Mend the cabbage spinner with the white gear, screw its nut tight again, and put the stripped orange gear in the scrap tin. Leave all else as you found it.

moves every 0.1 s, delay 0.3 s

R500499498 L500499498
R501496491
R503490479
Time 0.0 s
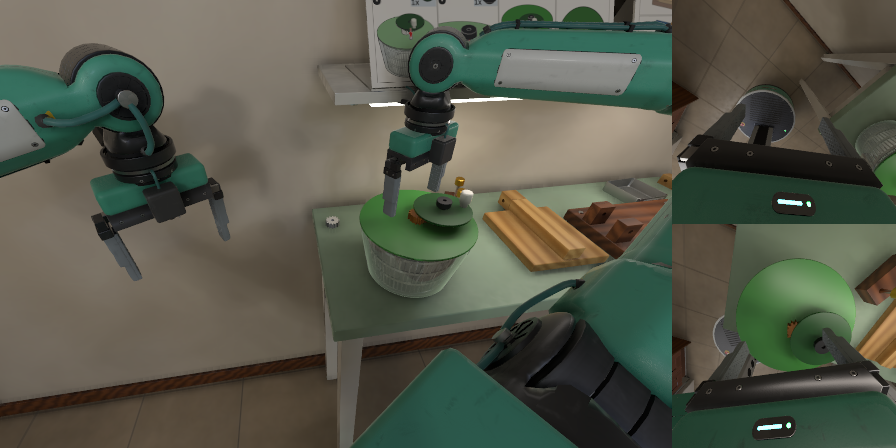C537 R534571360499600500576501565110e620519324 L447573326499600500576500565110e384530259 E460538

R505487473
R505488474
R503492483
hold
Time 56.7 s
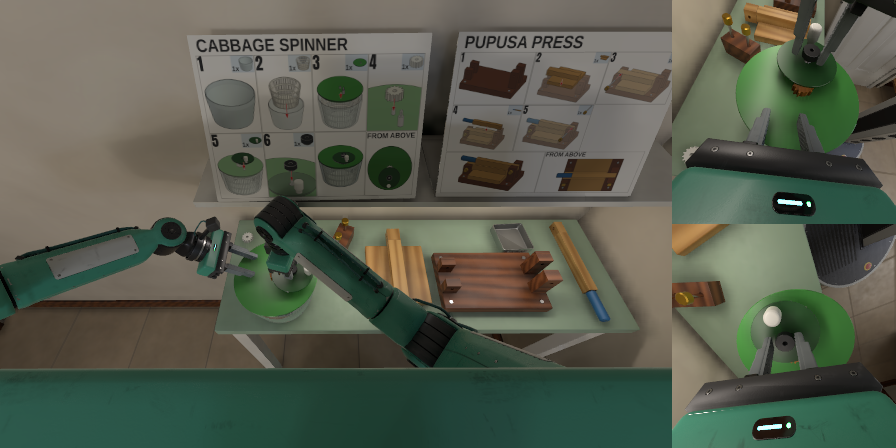C554 R474671336500600501477501403032e546641283 L448675342575566502503500400040e356596275 E500554

R501500500500497500500
R501500499500484500500
R501500499500469499500e512492518
R501500499500458499500
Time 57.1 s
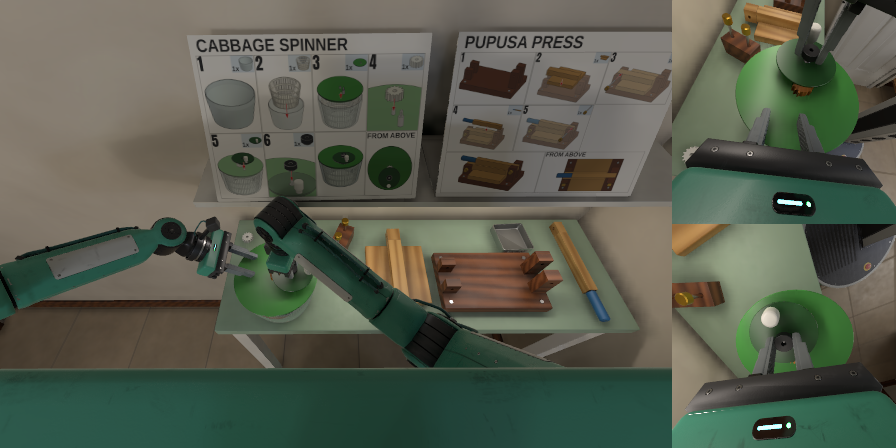C554 R474671336500600501477501403025e546641283 L448675342575566502503500400040e356596275 E500554

R501500500500451499500
R501500500501449498500
R501501500501450498500e515483526
R501501500501449499500
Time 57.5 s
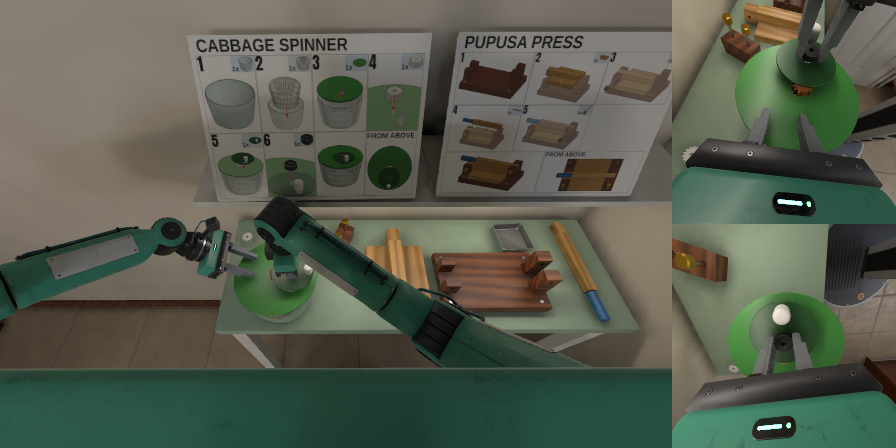C554 R474671336500600500519500402025e551639289 L448675342575566502503500400040e356596275 E500554

R501501500500449499500
R500501500501449498500
R500501500501449498500
R500502499501449499500e508480520
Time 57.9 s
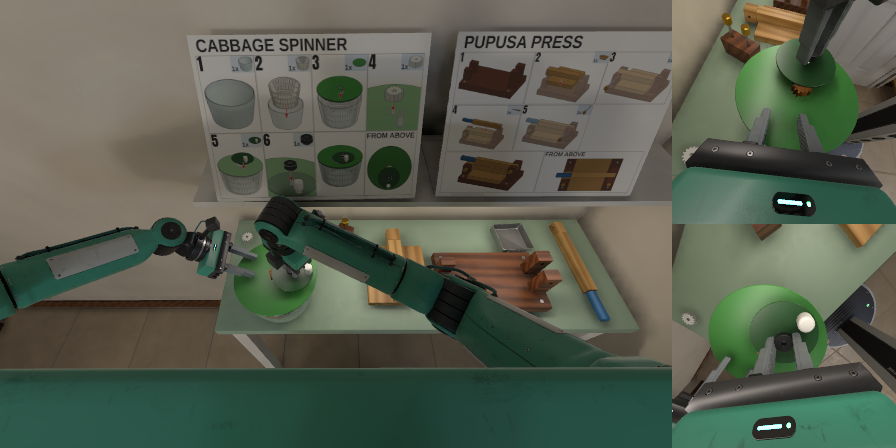C554 R474671336499600500582501443025e558632299 L448675342575566502503500400040e356596275 E500554

R500502499501452499500
R500502499501464499500
R500502499501477499500
R500500499500489499500
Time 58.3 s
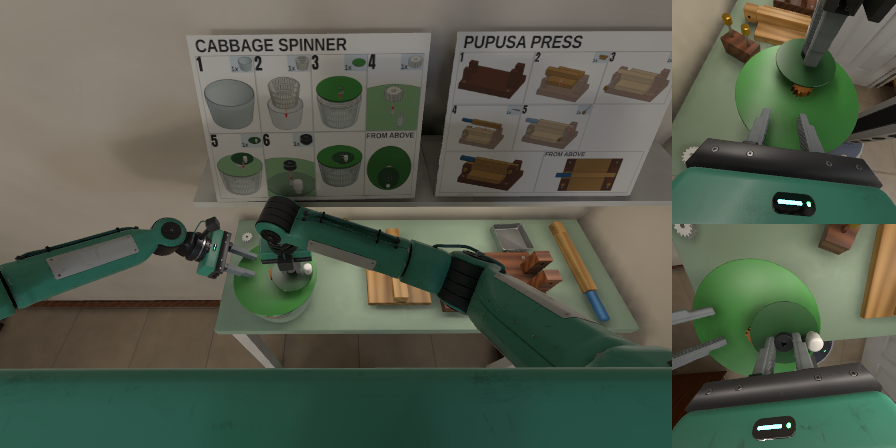C554 R474671336499600500598501518025e562624308 L447675342575566502503500400040e356596275 E500554

R500498499500497500500
hold
hold
R500499499500500500500
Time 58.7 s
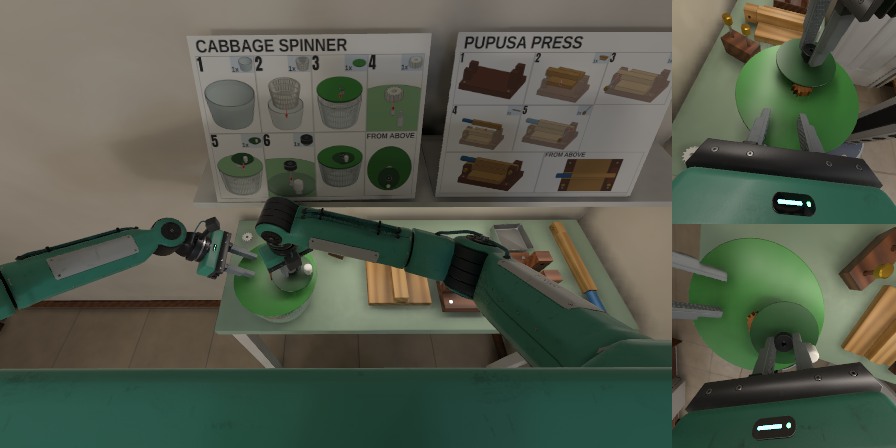C554 R474671336500600501584499554025e563620312 L447675342575566502503500400040e356596275 E500554

hold
R500498499
R500491496500502501500
R501485491500505501500
R501488479500512500500
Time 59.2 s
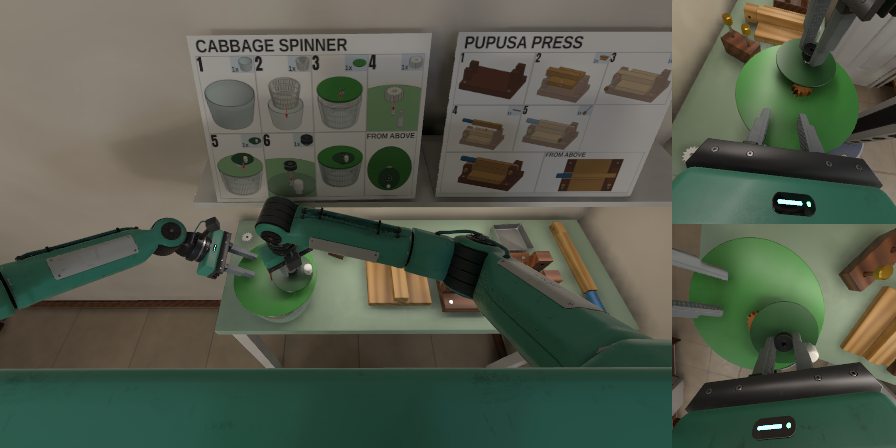C554 R474671336501600501584499554025e563620312 L448675342575566502503500400040e356596275 E500554

R501495468500519500500
R501499465500521501500
R502503468499519501500e501516485
R501513478499513500500
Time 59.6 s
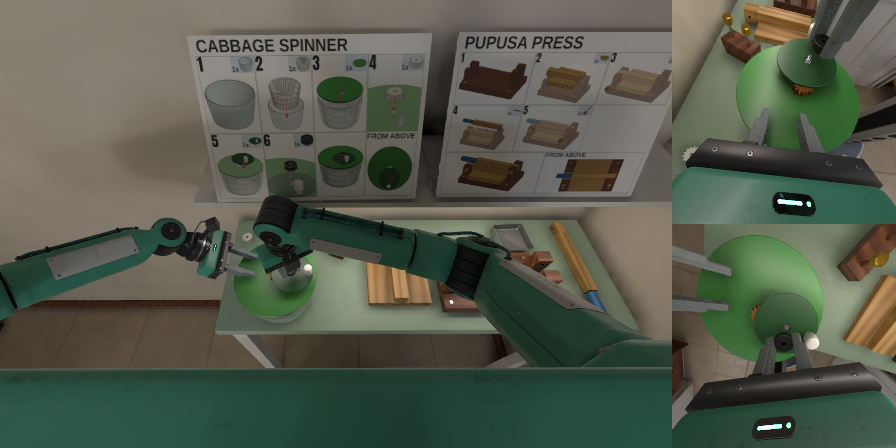C554 R474666331500600501589499546025e564621311 L448675342575566502503500400040e356596275 E500554

R501522490500506500500
R500523497500502500500
R500519499
R500511499
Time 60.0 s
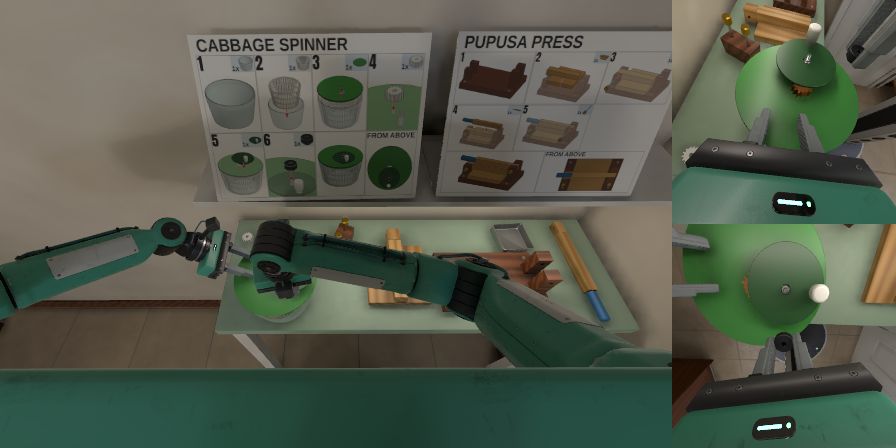C554 R474669319500600501598500520025e564628304 L448675342575566502503500400040e356596275 E500554

R501505499500500500511
hold
hold
hold
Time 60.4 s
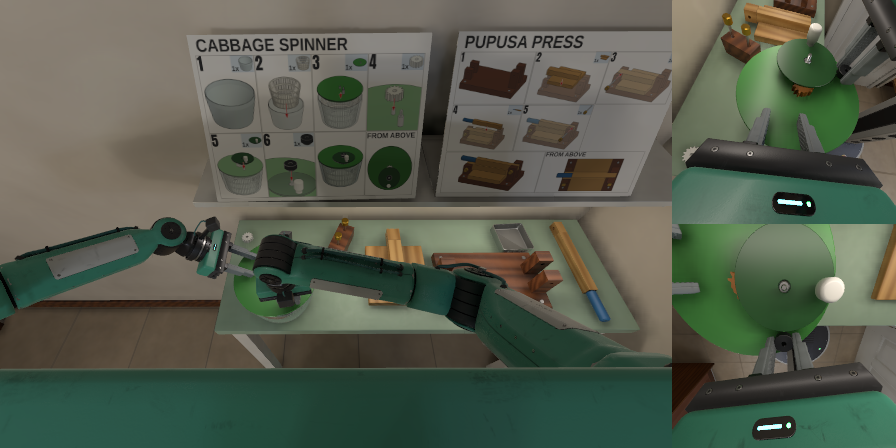C554 R474677318500600500598500518025e564631301 L448675342575566502503500400040e356596275 E500554

R501497499
R501489499
R501479500
R502471501
R504469504500501500500
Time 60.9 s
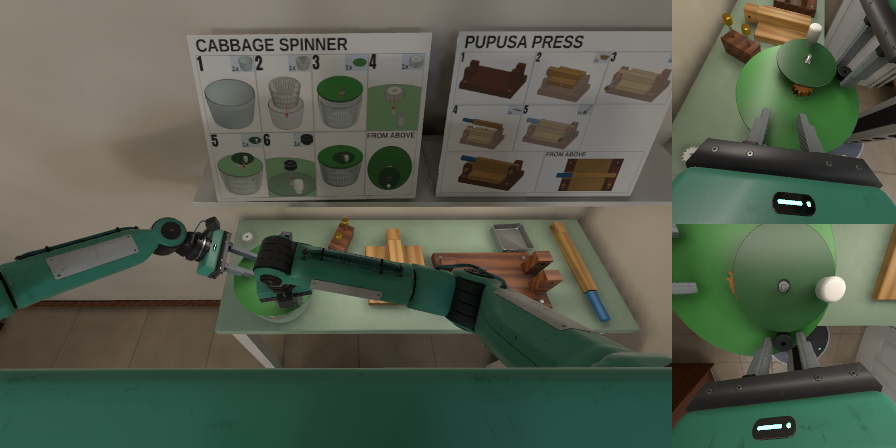C554 R474677318500600500598499518036e564631301 L448675342575566502503500400040e356596275 E500554

R509476514500505500500e504490510
R514487523500507500500
R519495531500509500500
R520498534500510500500
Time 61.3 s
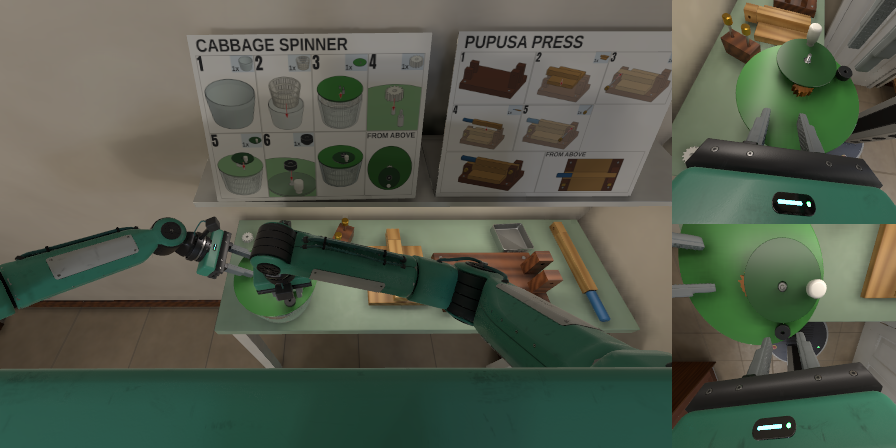C554 R475666319500600501598500518036e564629304 L448675342575566502503500400040e356596275 E500554

R516499527500508500500
R511499517500506500500
R506500508
hold
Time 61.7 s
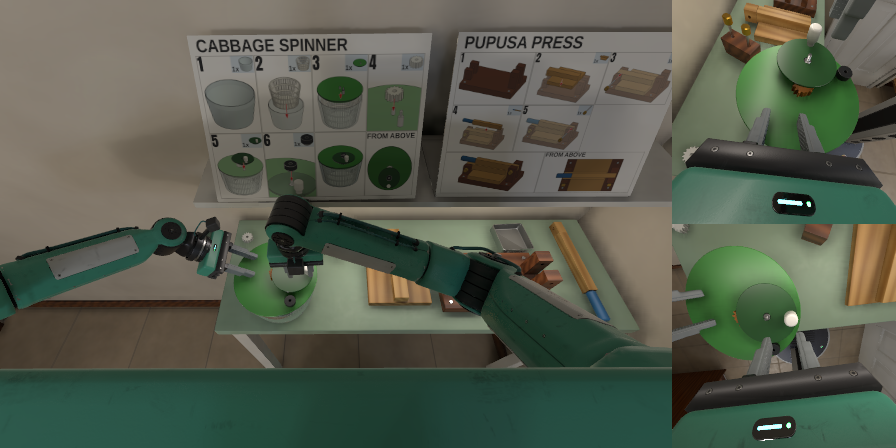C554 R482662331500600500600500505036e569626306 L448675342575566502503500400040e356596275 E500554

hold
R500509498
R500518497500501500500
R500519497
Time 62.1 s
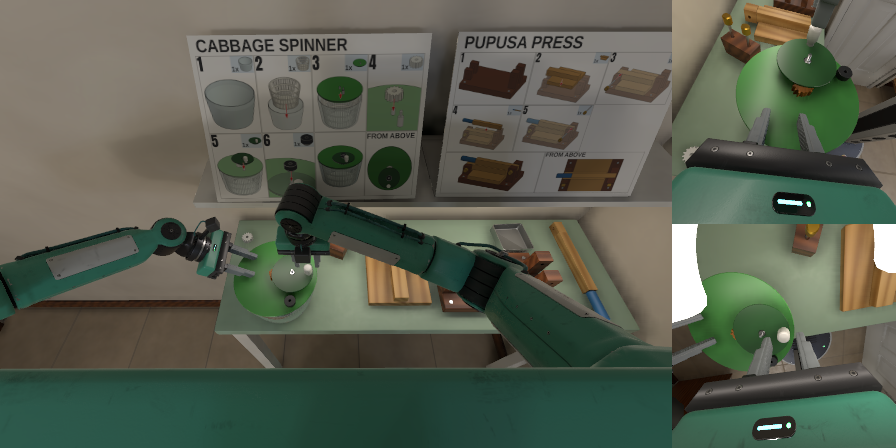C554 R485662336500600500600500499036e570625307 L448675342575566502503500400040e356596275 E500554

R500515498
R500509499
R501504499
hold
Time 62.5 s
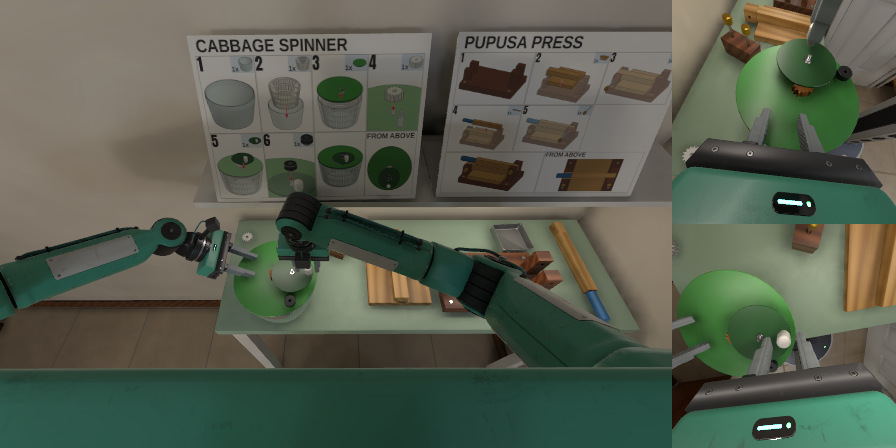C554 R484668335501600500600499498036e570627305 L448675342575566502503500400040e356596275 E500554

hold
R501499500500500500464
hold
hold
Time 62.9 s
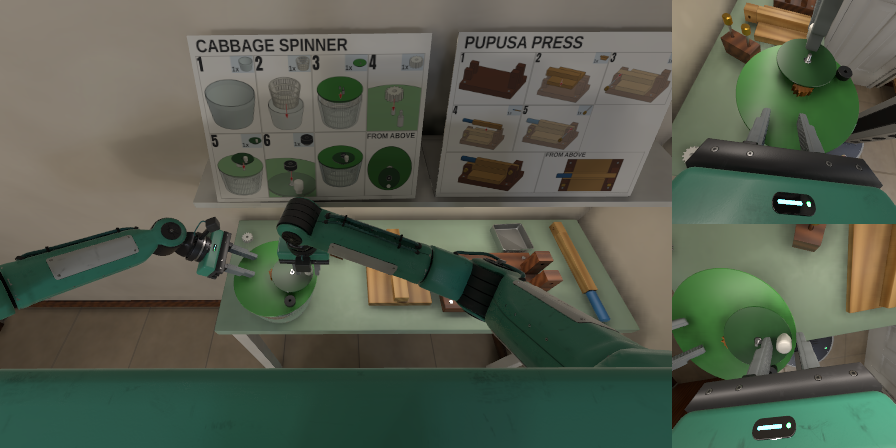C554 R484671335500600500600500498036e570628304 L448675342575566502503500400040e356596275 E500554

hold
R501498499
R501488499
R501478499e501492508
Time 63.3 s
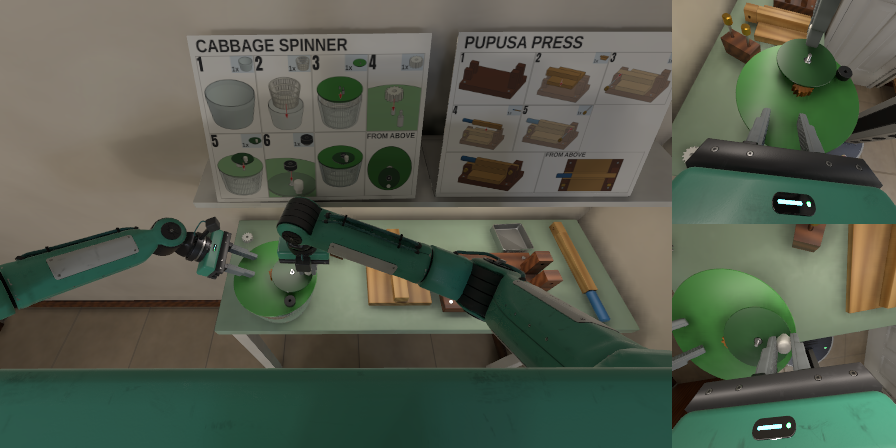C554 R484671335501600500600499498019e570628304 L448675342575566502503500400040e356596275 E500554

R501476499
R501480500
R500488499
hold
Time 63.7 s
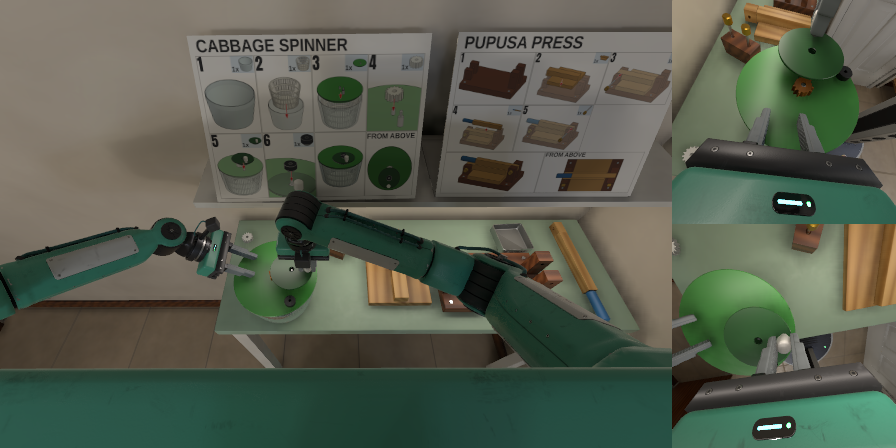C554 R484665335500600500600500498019e571626306 L448675342575566502503500400040e356596275 E500554

R501499500
R501499500
R500499498
R491499491
R482499483
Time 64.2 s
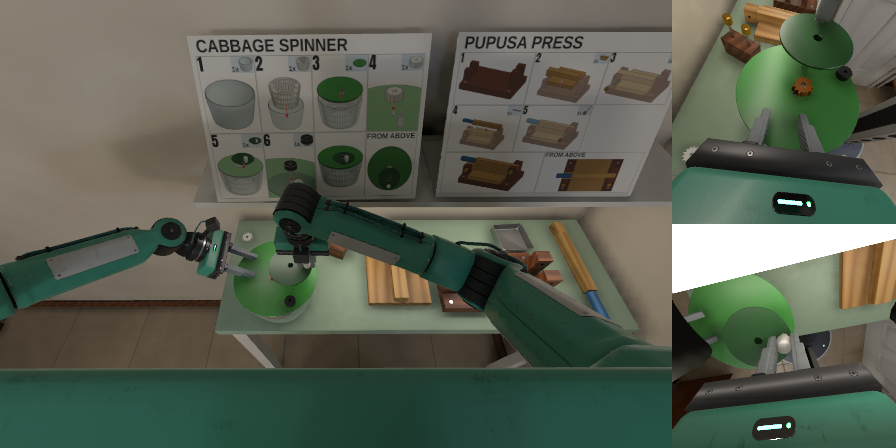C554 R484661335501600500600499498019e570625307 L448675342575566502503500400040e356596275 E500554

R474499477
R470499473500500501500
R470500473
R473502476
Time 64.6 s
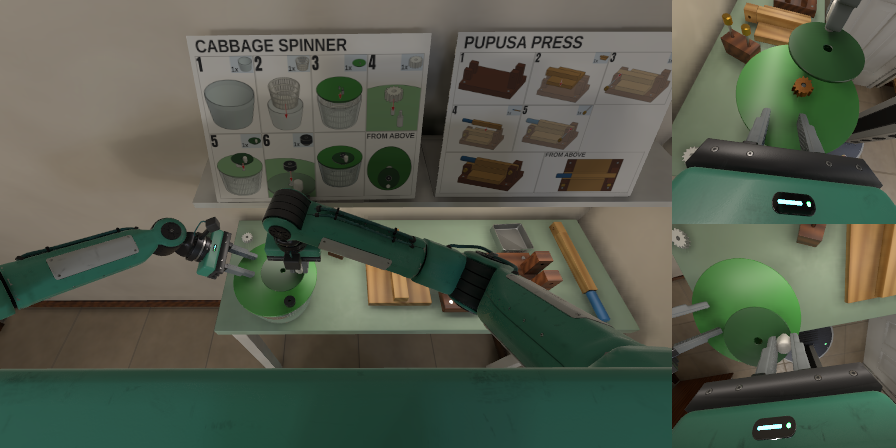C554 R478661330501600500600499498019e566625307 L447675342575566502503500400040e356596275 E500554

R482510484
R491518491
R498521496e500504496
R500518499e502502498
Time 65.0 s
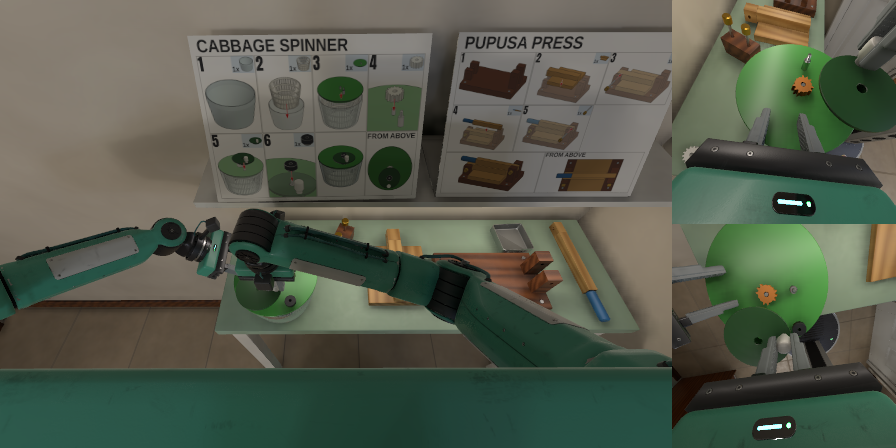C554 R466662320500600500600500498019e555628304 L448675342575566502503500400040e357596275 E500554

R501511500
R501505499500500500521
hold
hold
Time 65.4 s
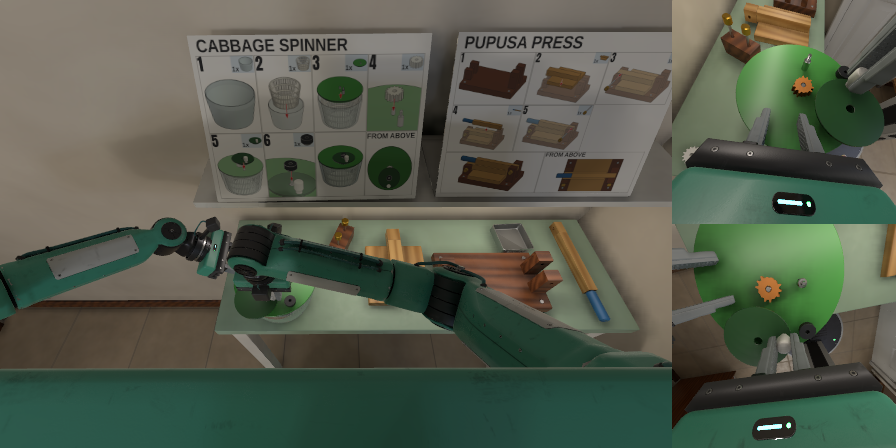C554 R464671319500600500600500498019e554630301 L448675342575566502503500400040e356596275 E500554

hold
R501498501
R501489505502501500500
R500481511504503500500
R499484518511508500500
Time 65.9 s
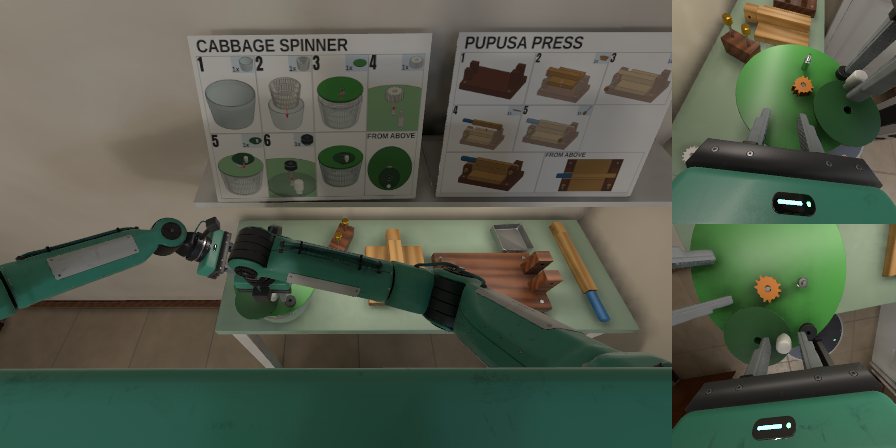C554 R464671318500600500600500498040e554630301 L448675342575566502503500400040e356596275 E500554

R498493523518514499500
R498499526524519496500
R498501527526521494500
R498501521522518494500e480493503
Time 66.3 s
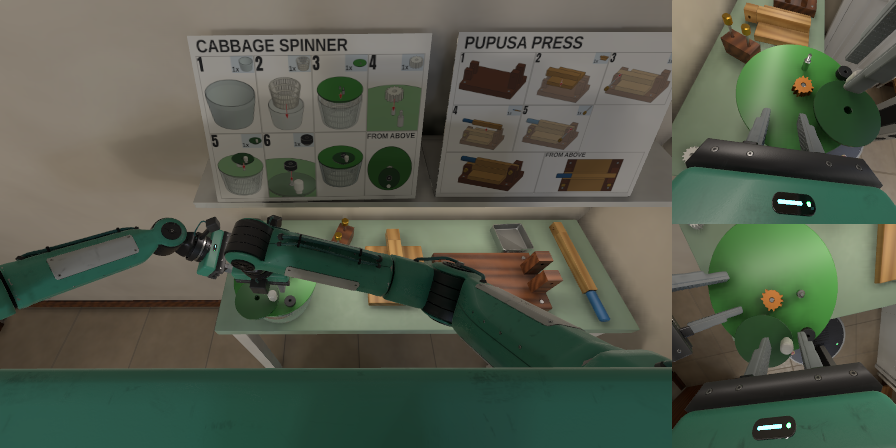C554 R464666324501600509600500492040e553628303 L448675342575566502503500400040e356596275 E500554

R499500515516513495500
R501499508509506497500
hold
hold
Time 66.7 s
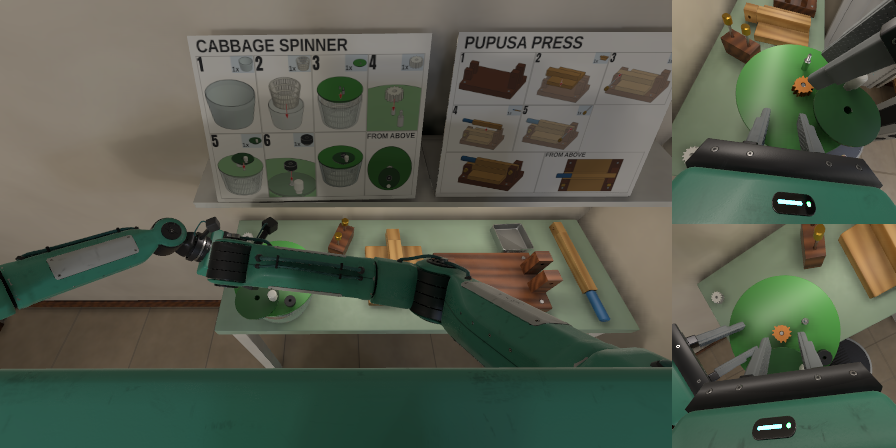C554 R463666335516590540593499464040e546626304 L448675342575566502503500400040e356596275 E500554

R501500499
hold
hold
R500500499
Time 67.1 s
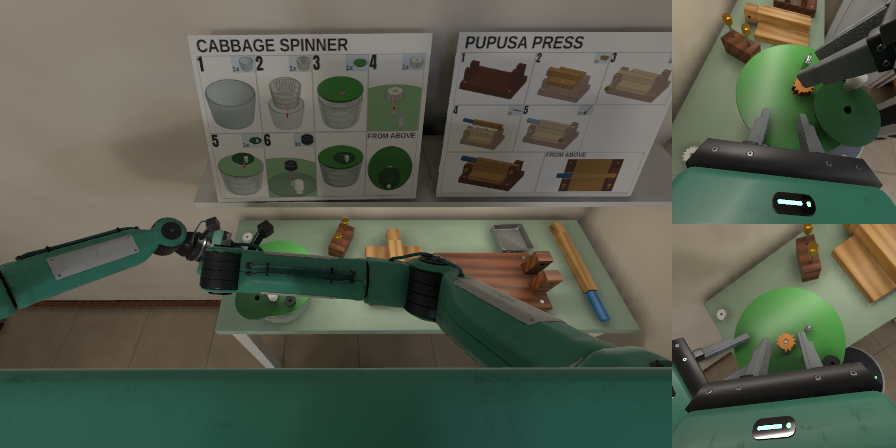C554 R463666337521586546591500459040e544625304 L448675342575566502503500400040e356596275 E500554

hold
hold
R501500500
hold
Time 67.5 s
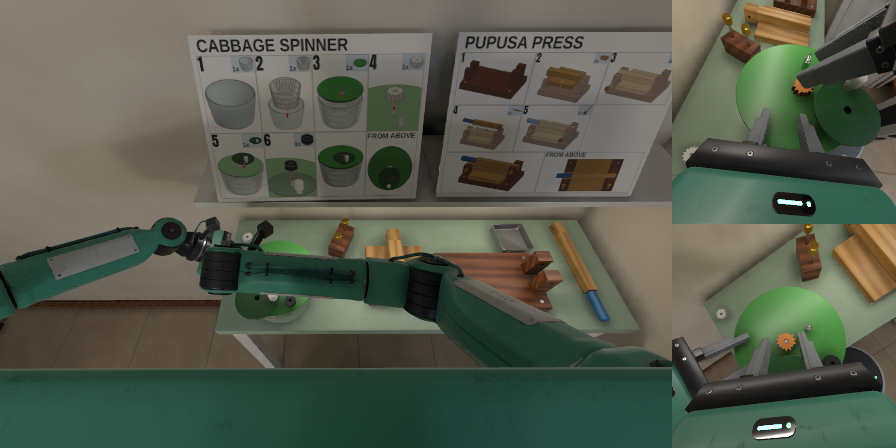C554 R463667337521586546591500459040e544625304 L448675342575566502503500400040e357596275 E500554

hold
R501512500
R501524500
R501526500
R501520500
R501512499
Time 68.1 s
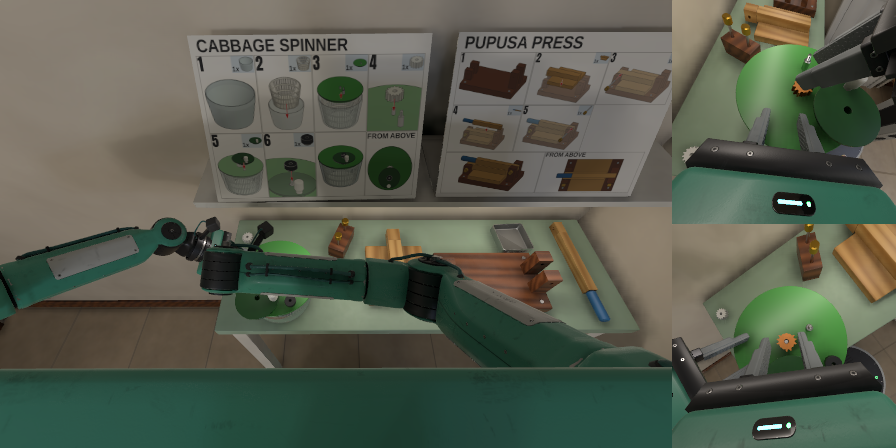C554 R463669337521586546591500459040e544626303 L448675342575566502503500400040e357596275 E500554

R501505499
hold
R501503500500500501460
hold
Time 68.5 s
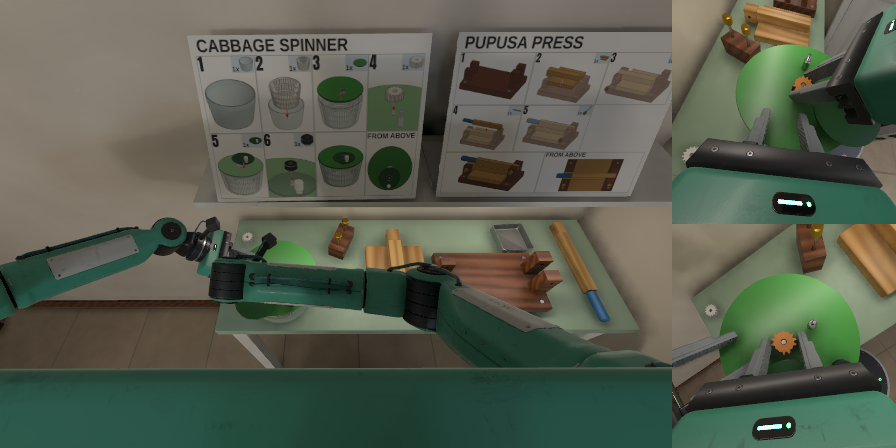C554 R463678337521586546591500459040e544628301 L448675342575566502503500400040e356596275 E500554

hold
hold
hold
hold
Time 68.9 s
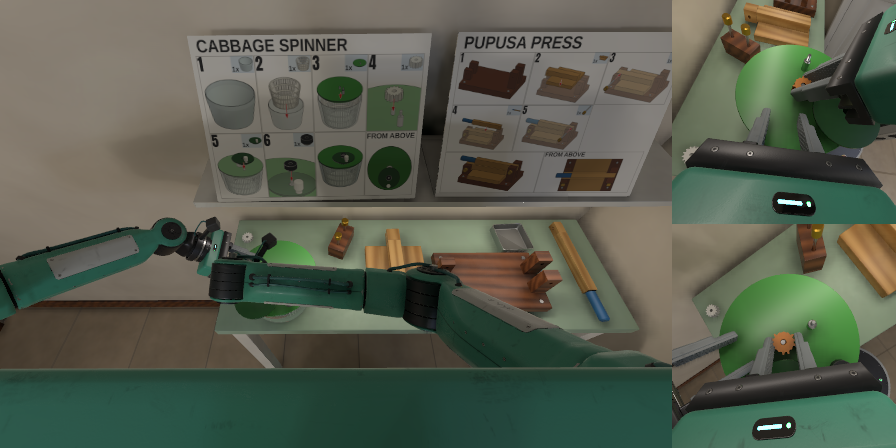C554 R463678337521586547591500459030e543628301 L448675342575566502503500400040e356596275 E500554

R501492500e500496505
R502481500e501494508
R507476500e505494508
R515480501
R531484504
R545488507 L501503498
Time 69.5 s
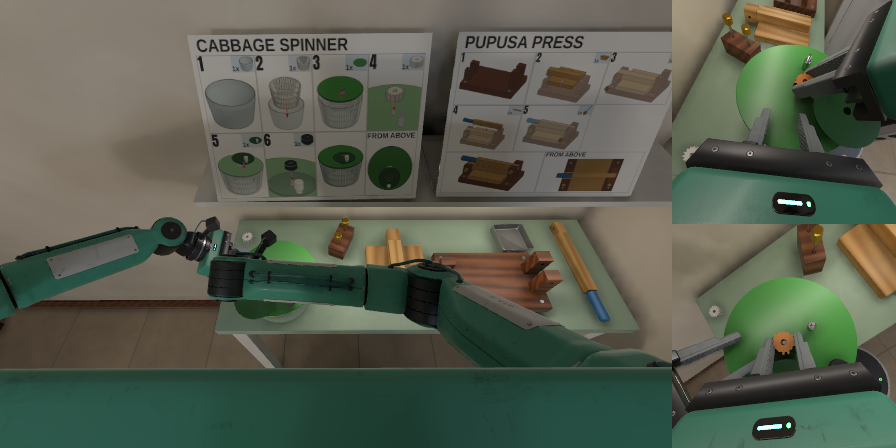C554 R463674337520586546591500459029e544627302 L448675342575566502503500400040e357596275 E500554

R555491509e549498506 L501496499
R559494508500501499500e553496505 L499488503500499502506
R560496507e555495500 L493486515500495503500
R560498506e556494495 L485491525500490505500
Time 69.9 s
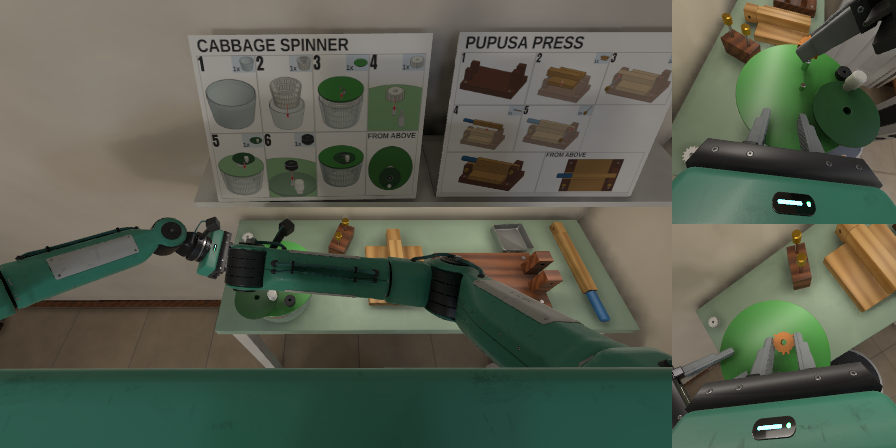C554 R476667339520586546591501459029e557627305 L448675342575566502503500400040e357596275 E500554

R560501507e556492492 L479498536499483507500
R560505507e555491489 L476507543498478509500
R559508508e554489486 L478518544496473511500
R559509510e552487484 L482529542495470513500
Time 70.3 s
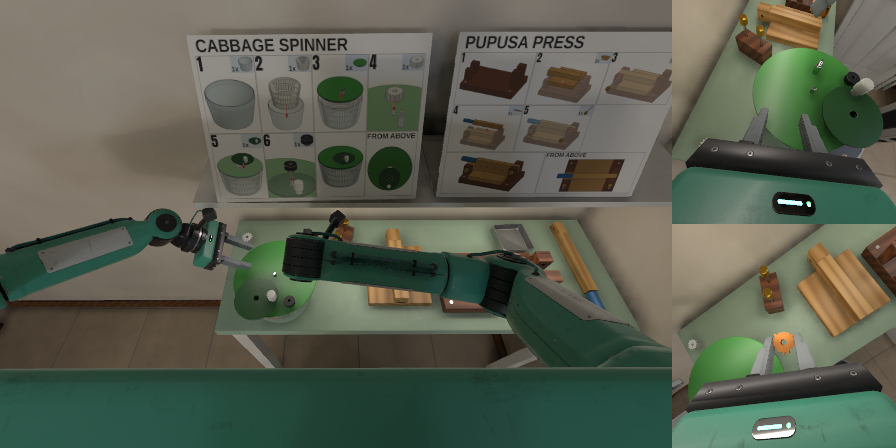C554 R502665342520586546591500459029e582625304 L444671348571570508511500401046e355592275 E500554

R559511510e549485482 L487536537495470512500
R559512510e546484480 L489539533494470511500
R557514512500500500500e542483479 L490538530493472510500
R556515513e537482480 L491535528493474509500
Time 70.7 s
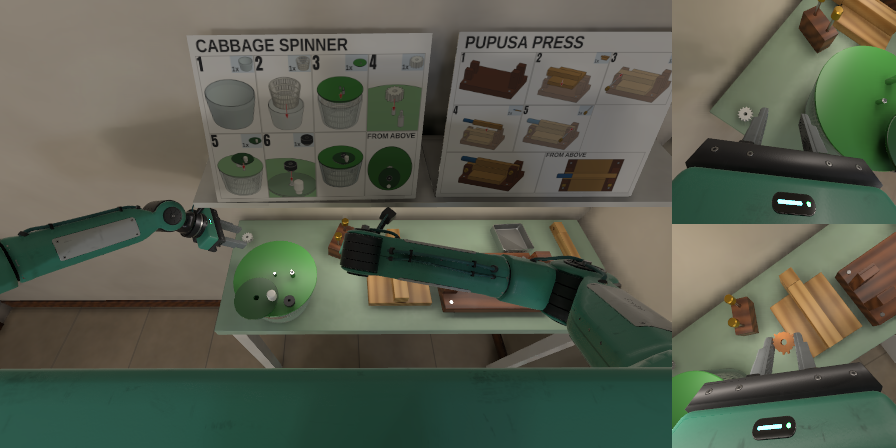C554 R528668347521586546591500459029e606620298 L434679367553580528548499412046e359590284 E500554

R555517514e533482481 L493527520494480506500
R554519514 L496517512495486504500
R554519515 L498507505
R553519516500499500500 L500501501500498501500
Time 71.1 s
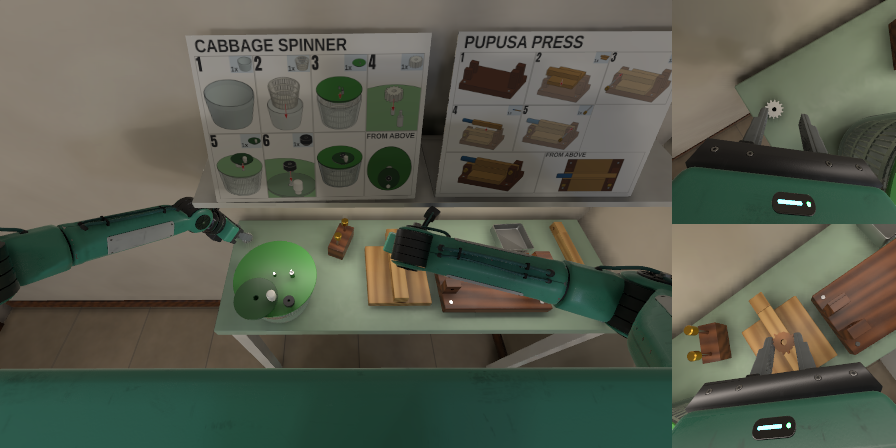C554 R553674352521586546591500458029e625612289 L429696381527590535580500440046e371597296 E500554

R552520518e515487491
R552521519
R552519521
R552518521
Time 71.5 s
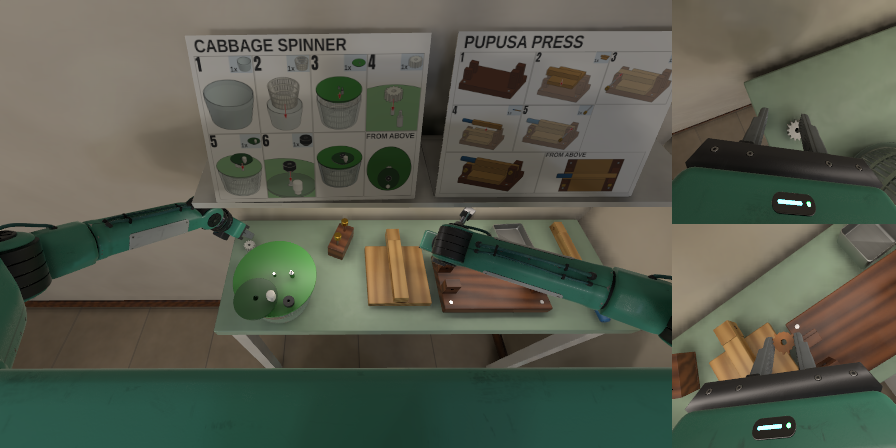C554 R574681358521586546591500459029e636606280 L428700385520592534587500450046e376599299 E500554

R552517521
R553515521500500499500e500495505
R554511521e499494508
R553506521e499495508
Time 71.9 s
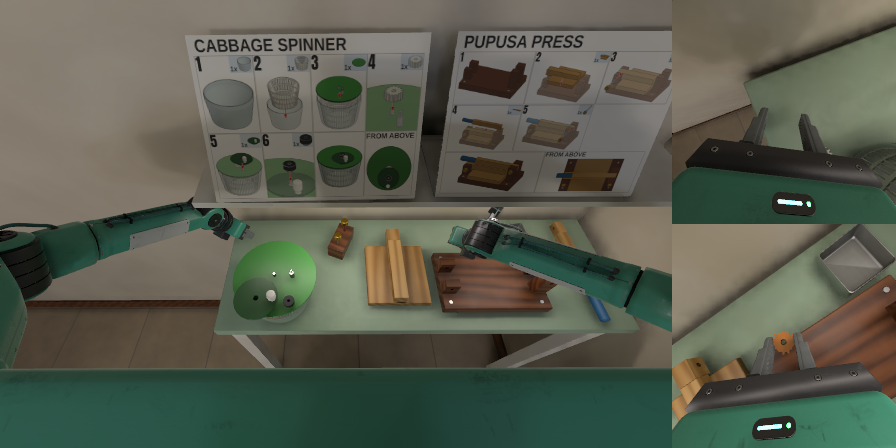C554 R600691369520586546591501459029e640602278 L428700385519592534587500451046e376599299 E500554

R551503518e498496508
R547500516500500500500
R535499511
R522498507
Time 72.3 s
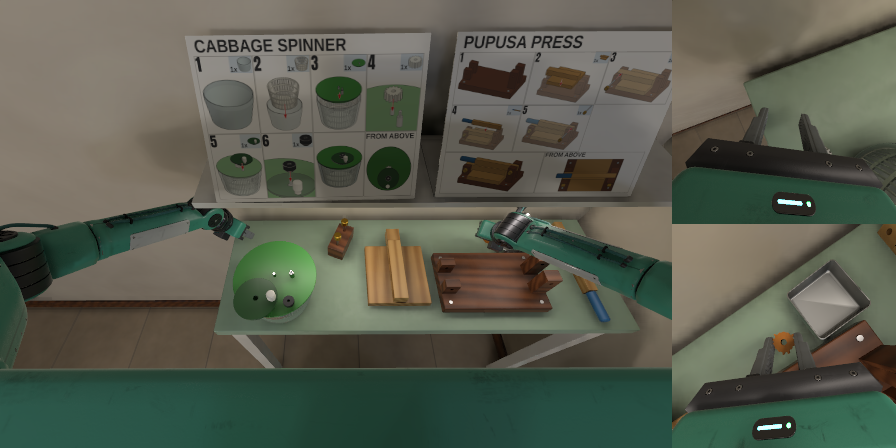C554 R625697378521586546591500459029e641600279 L428700385519592534587500450046e376599299 E500554

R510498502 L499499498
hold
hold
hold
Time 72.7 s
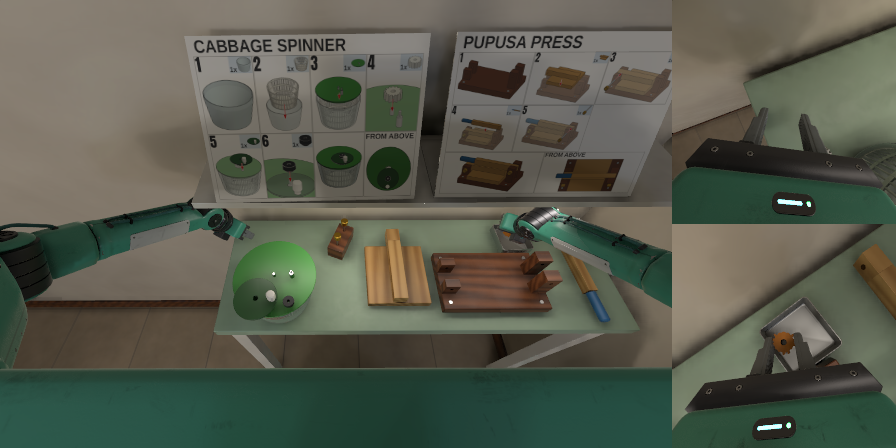C554 R640697384520586546591500459029e640598282 L428700385519592534587500451046e375600299 E500554

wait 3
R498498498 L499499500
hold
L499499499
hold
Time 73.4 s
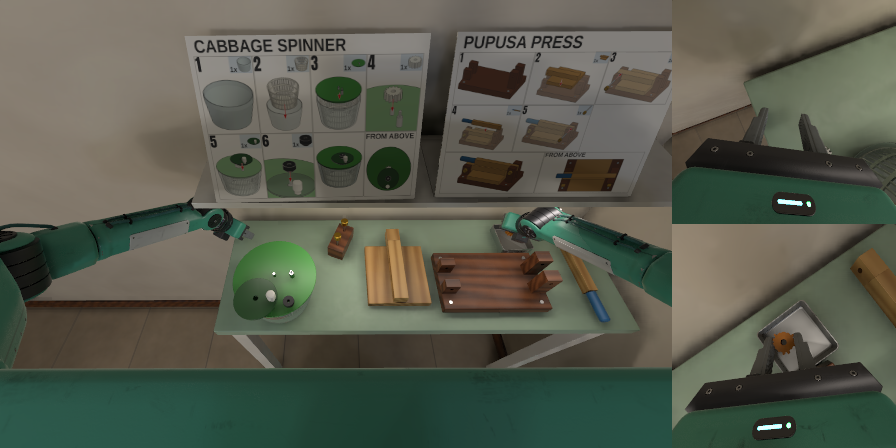C554 R642697384521586546591500459029e640598282 L428700385519592534587500451046e375599299 E500554

hold
R505504500500502500500 L505500490500514500500
R511510501500504500500 L509500480500528499500
R510512501500504500500 L512500475501536498500
R506512500 L513500472501541498500
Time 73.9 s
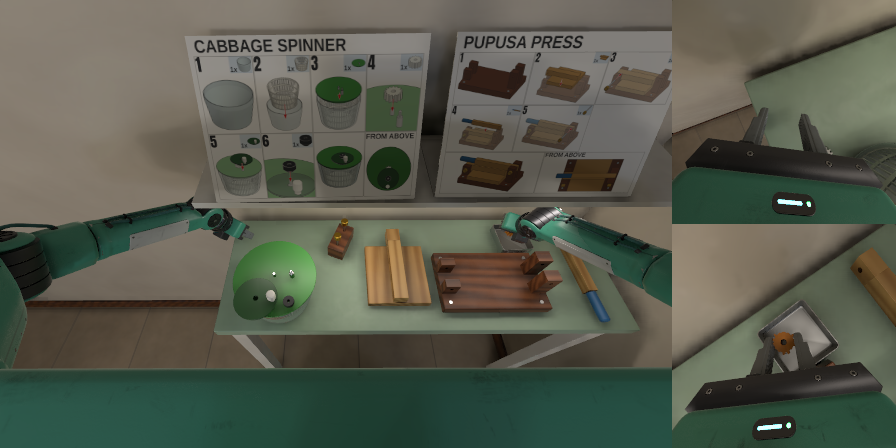C554 R642697384521586546591500459029e640598281 L428700385520592534585500448046e375600299 E500554

R502512499 L513501469501544498500
R501512499 L514501466500548497500
R500510499 L513500469500544497500e507505503
R500505499 L509500476500533498500
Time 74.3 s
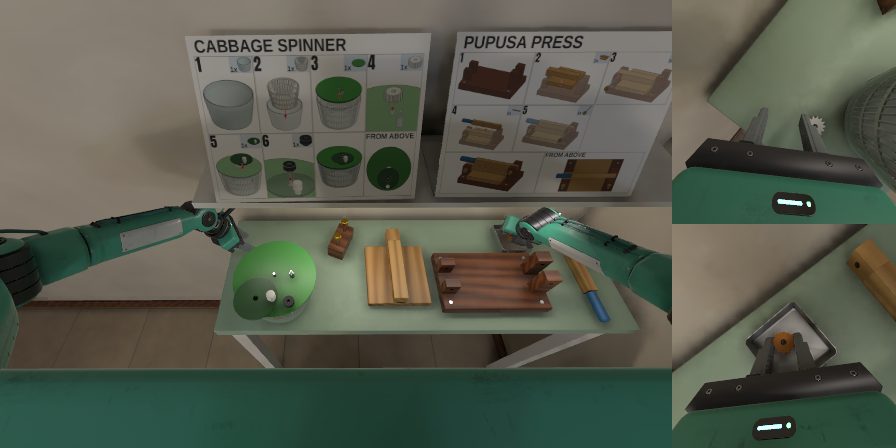C554 R646703385523586545589500455029e637602284 L433701374537591518544500410046e373600296 E500554

R499501499500501500511 L504499485500520499500
L501499493500509499500
hold
R499499499 L500500499
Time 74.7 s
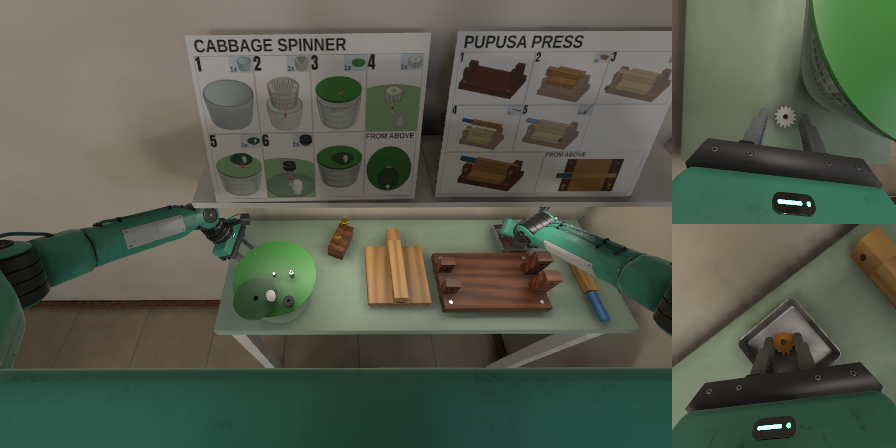C554 R646707385523586545589500454029e634604285 L438701362543590495488500401046e374602296 E500554

hold
hold
hold
R498486497 L499506500
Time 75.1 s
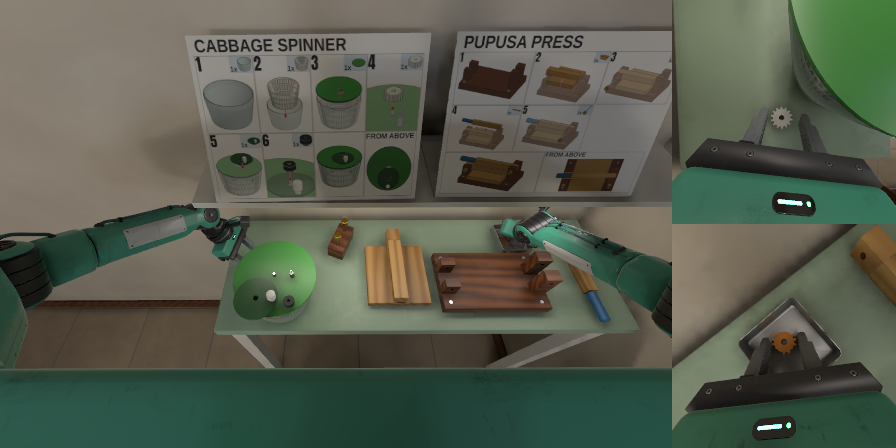C554 R646707385523586545589500454040e634604285 L438701361544590493483500401046e375602296 E500554

R496475495 L498513501
R491475492500499500500e514485494 L498514499
R481482488499498500500 L498511499
R466490482497497501500 L499507499
R453497474496496502500 L500504499
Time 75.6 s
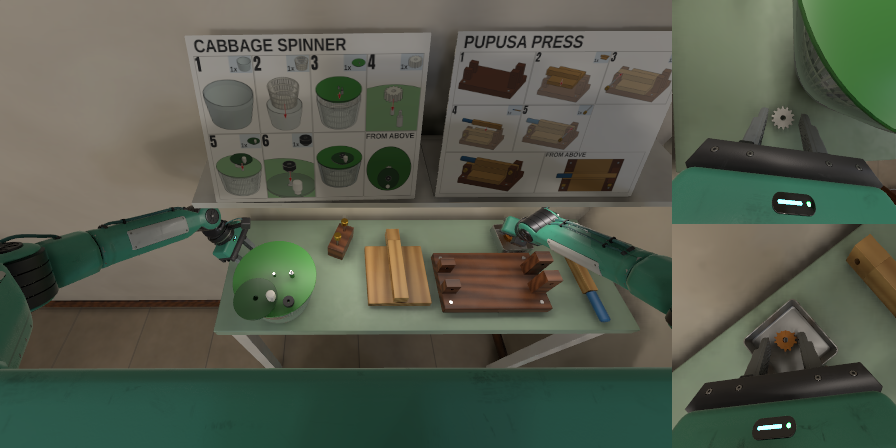C554 R645702384523586545589500454040e638602282 L438705362544590493483500401046e377604297 E500554

R448497468495495503500
R449493464494495503500e506495493 L499501499500500501460
R451487460493494503500e509490492 L499501499500500501460
R455481458493494503500 L499501499500500500464
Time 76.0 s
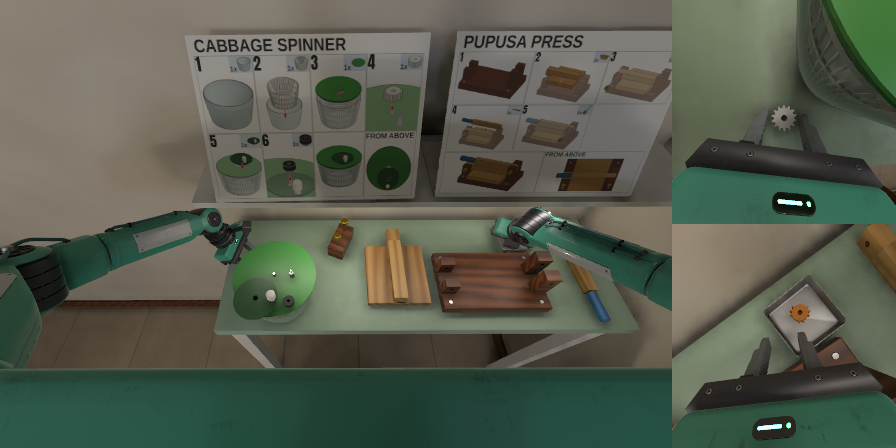C554 R631697377520588542591500458040e642598279 L438708362544590493483500401046e378606297 E500554

R457476457493493502500 L499501498
R457473459492493502500
R455473463492493502500
R451473468492493502500
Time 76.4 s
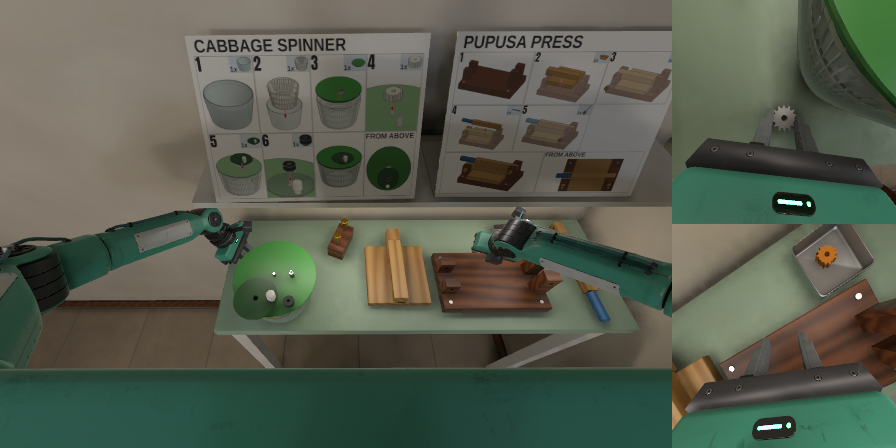C554 R609693360513593535594500466040e646594274 L438708362543590493483500401029e378606297 E500554

R448475473493494502500e493502514
R445477477493494502500e487506521
R441480480493494502500e481513526
R440483483494495501500e475517530
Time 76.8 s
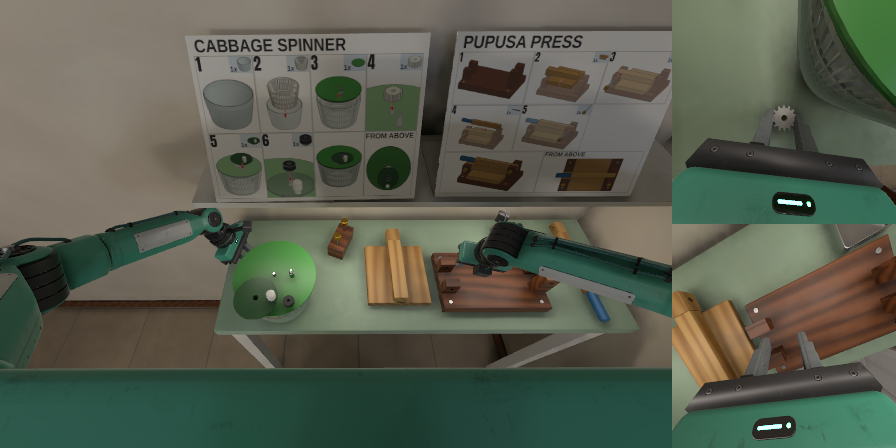C554 R589681344507596526597499476040e648592272 L438708362544590493483501401029e379606297 E500554

R440485485494495501500
R440486485495495501500
R440488484495496500500
R441489484495496500500e458518533
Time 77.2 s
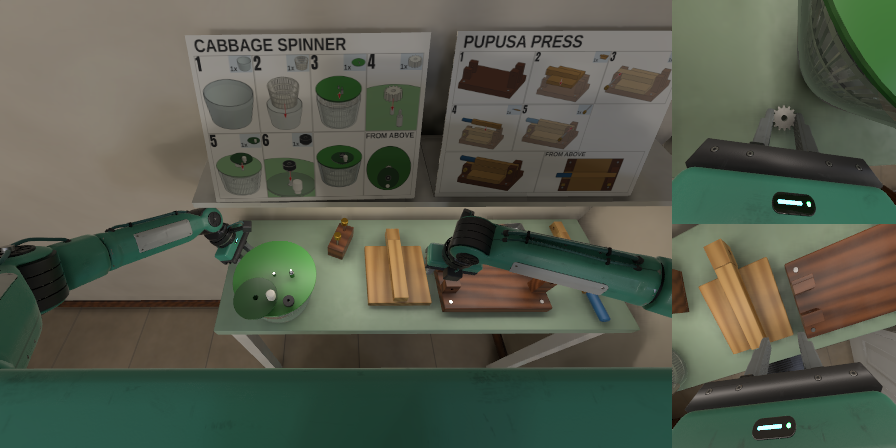C554 R564672335503599517599500484040e641596282 L438708362544590493483501401029e379606297 E500554

R440490482495496501500e455516532
R441490480495496501500
R445491481496496500500
R450492481497497500500
